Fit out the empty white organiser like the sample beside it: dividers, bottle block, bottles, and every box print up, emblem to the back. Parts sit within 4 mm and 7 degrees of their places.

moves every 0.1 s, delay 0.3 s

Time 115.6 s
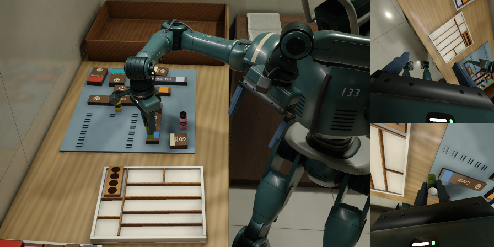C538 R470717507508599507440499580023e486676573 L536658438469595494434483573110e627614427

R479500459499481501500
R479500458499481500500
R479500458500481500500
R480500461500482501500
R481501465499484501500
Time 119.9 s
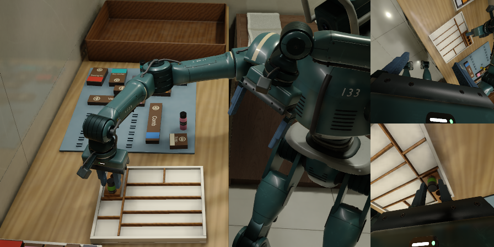C538 R448726465501599510403498523030e480678527 L536658438469595494434483573110e627614427

R502495533499505500500
R502499543499507500500
R502499549500507500500
R503500551500507500500
R503500551499508500500
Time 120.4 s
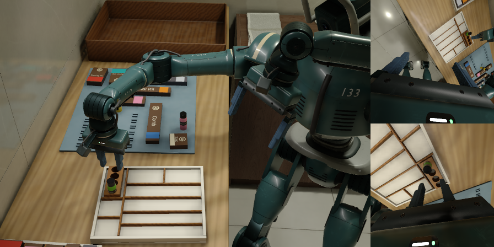C538 R449718477502600509405499530038e479677542 L536658438469595494434483573110e627614427

R503500552499508500500
R503500552499508500500
R503500552500508500500
R503500550500508500500
R503500550499508500500
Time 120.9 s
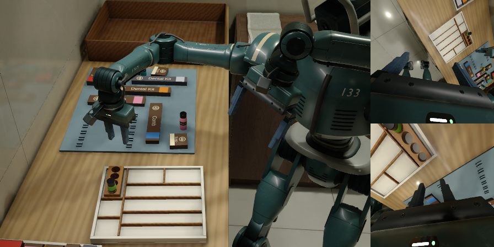C538 R451718505502600507410499543038e485676570 L536658438469595494434483573110e627614427

R502500551499507500500
R502500551500507500500e526497534
R503500551500508500500e528499531
R503500551499508500500
R502500551499507500500
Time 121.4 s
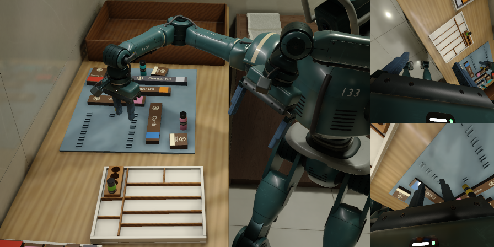C538 R453718534503600505417499556038e499673591 L536658438469595494434483573110e627614427

R502500552500508501500
R502500551500508501500
R503500551500508500500e526499516
R503500550500508500500e525501514
R502500551500507501500e523502512
